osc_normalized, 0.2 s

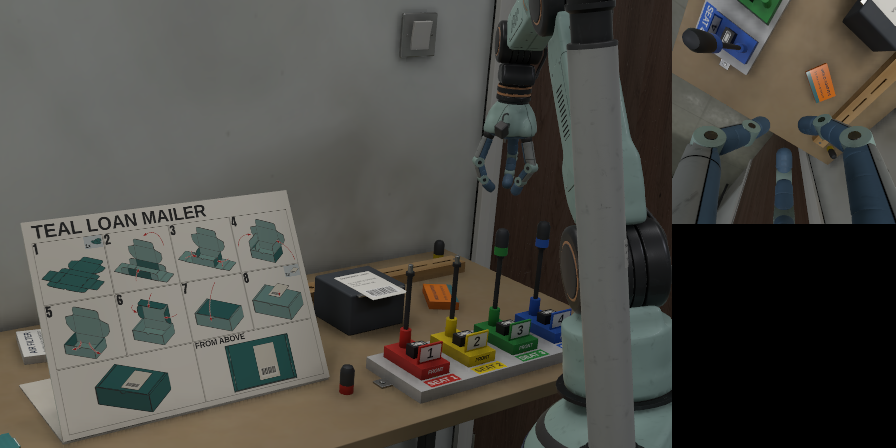R 271 -405 239, 0 0 -100, 94 -33 -1, 34, tips 0 -25 147, 22 12 147, -22 13 146. Base. Camera -340 1277 702, 47 -83 -30, -86 -51 5

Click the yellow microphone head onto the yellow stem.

[0.000, 0.000, 0.000, 0.000, 0.000, 0.000, 0.52, 0.000, 0.000, 0.000, 0.000, 0.000, 0.000, 0.000, 0.000, 0.000, -0.010, -0.122, 0.000]
